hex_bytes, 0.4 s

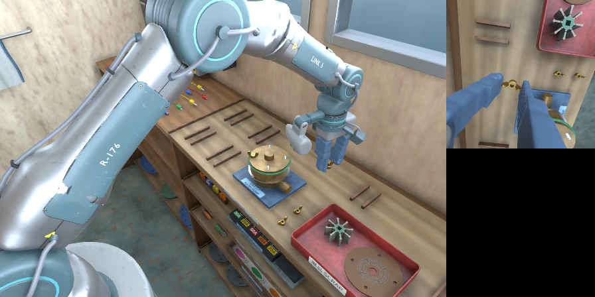R 220 562 585, 0 100 0, -90 0 -44, 31. Base. Camera 676, -5 64 77, 100 8 0

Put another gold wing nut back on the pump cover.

550A2565080E800B47B94800800800
